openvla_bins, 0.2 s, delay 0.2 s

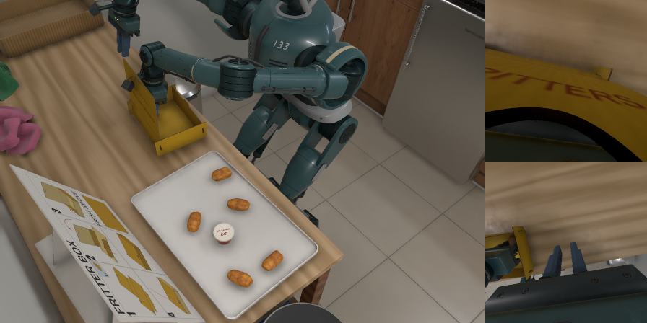R -369 -343 1358, -20 72 66, -61 -62 50, 18. L -283 -145 1350, -19 73 66, -53 -64 55, 36. Base. Camera 1777, 1 -66 -75

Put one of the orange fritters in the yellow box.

128 128 128 128 128 128 42 134 105 104 128 128 128 102 128 128 128
